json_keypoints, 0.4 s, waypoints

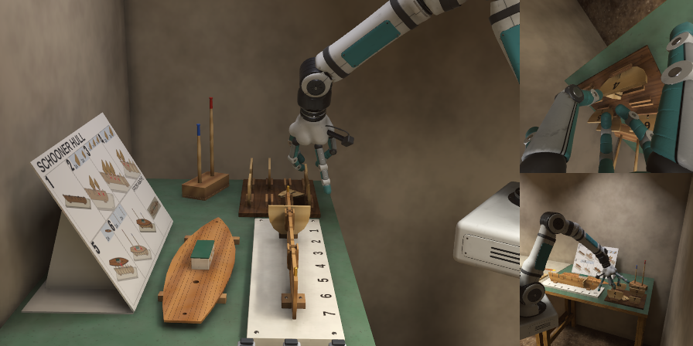R 609 13 123, 27 -36 -89, 80 60 0, 30, tips 0 -23 147, 112 -36 129, 14 19 147, -14 18 147, -113 -37 129. Base. Camera -173 1214 517, 59 -76 -28, -79 -62 1
{"arm": {"points": [575.9, 56.9, 230.2, 588.9, -1.8, 123.4, 628.6, 28.4, 123.3], "thumb": [0.0, -22.8, 146.8], "index": [112.4, -36.5, 129.3], "middle": [13.5, 18.9, 146.9], "ring": [-13.6, 18.2, 146.9], "little": [-113.1, -36.6, 128.9]}, "base": [0.0, 0.0, 0.000]}

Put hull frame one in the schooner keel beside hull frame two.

{"arm": {"points": [575.2, 55.8, 184.0, 588.2, -2.3, 76.8, 628.3, 28.1, 77.0], "index": [111.9, -36.0, 129.9], "middle": [14.1, 19.0, 146.9], "ring": [-13.8, 18.2, 146.9], "little": [-113.0, -36.8, 129.3]}}
